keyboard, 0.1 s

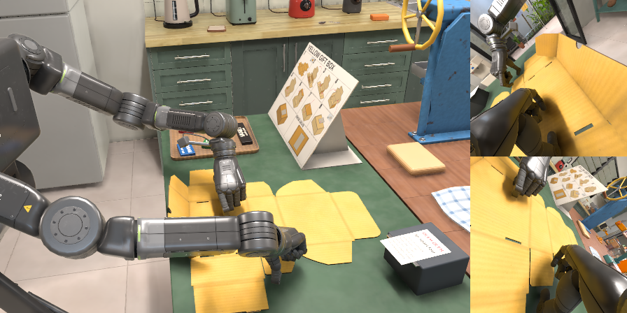R 84 683 720, 20 98 3, 36 -10 93, 28, tips 16 17 107, 16 77 108, 6 44 74, -10 40 66, -22 39 60. L -48 689 942, 1 100 -1, -16 1 99, 27, tips 16 -18 106, 16 -76 107, 6 -44 74, -10 -40 66, -21 -39 59. Base. Camera 688, -1 49 87, 100 3 0

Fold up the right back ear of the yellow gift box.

R> f1 w3 L> z5
